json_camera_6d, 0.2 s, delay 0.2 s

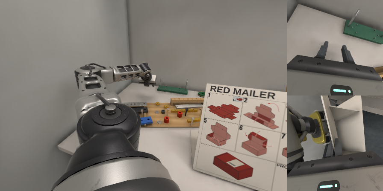R 225 271 -11, -54 62 57, 83 31 45, 3. L 44 -79 783, 19 29 94, 96 13 -24, 44. Base. Head 74 29. Camera 406, 0 -88 -48
{"right": {"position": [0.225, 0.271, -0.011], "rotation": [-0.102, -0.721, 0.685, 0.833, 0.314, 0.455], "gripper": 0.003}, "left": {"position": [0.044, -0.079, 0.783], "rotation": [0.191, -0.948, 0.254, 0.962, 0.130, -0.239], "gripper": 0.044}, "base": [0.000, 0.000, 0.000], "head": [1.284, 0.503]}

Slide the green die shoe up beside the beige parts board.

{"right": {"position": [0.225, 0.270, -0.012], "rotation": [-0.100, -0.721, 0.686, 0.830, 0.320, 0.457], "gripper": 0.000}, "left": {"position": [0.113, -0.100, 0.856], "rotation": [0.118, -0.993, -0.024, 0.968, 0.120, -0.219], "gripper": 0.044}, "base": [0.000, 0.000, 0.000], "head": [1.283, 0.503]}
